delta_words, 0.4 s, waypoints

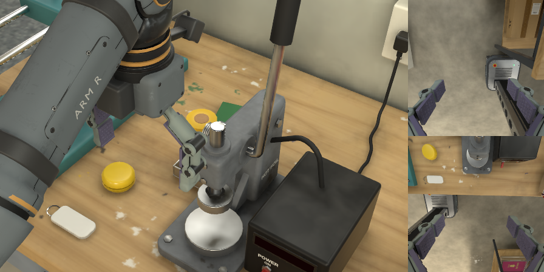R -59 474 471, 0 100 0, 82 0 -57, 106. L -712 599 991, 0 100 0, 82 0 -57, 106. Camera 760, 1 68 74, 100 -1 0

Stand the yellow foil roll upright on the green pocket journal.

R up 9 L up 9
